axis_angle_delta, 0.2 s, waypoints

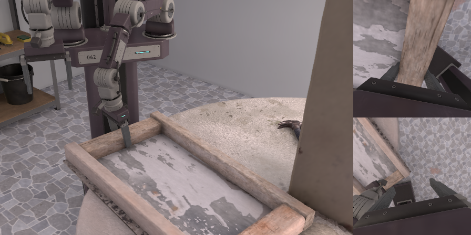R 471 -280 1019, 0 0 -100, 0 -100 0, 110. L 424 -58 761, -7 16 -99, -93 -38 0, 71. Camera 1683 -257 1560, -83 27 -49, 30 95 2

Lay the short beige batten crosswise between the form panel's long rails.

right position: 0.0 0.0 0.0; rotation: -0.64 -0.76 0.12 0.1
left position: 0.0 0.0 0.0; rotation: 0.71 0.60 0.36 0.1; gripper: 9.7
